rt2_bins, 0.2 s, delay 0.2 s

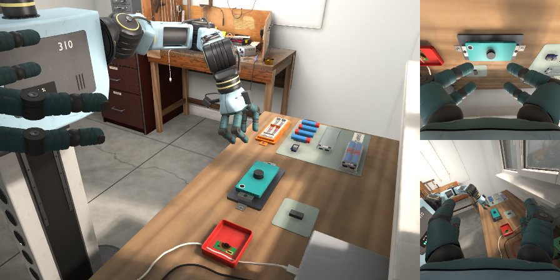R 454 -185 430, 14 98 -11, 94 -17 -28, 112, tips 19 -66 131, 19 66 131, -19 66 131, -19 -66 131. L 429 295 142, 35 6 -94, -7 100 4, 48, tips 19 32 116, 19 -32 116, -19 -32 115, -19 32 115. Base. Camera 740 -343 531, -48 73 -49, 83 55 1

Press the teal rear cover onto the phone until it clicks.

0 128 128 128 128 128 128 0 128 128 128 128 128 128 128 128 128 128 128 128 128 128 128 128 128 128 145 128 128 128 128 128 128 128 128 128 128 128 128 128 128 128
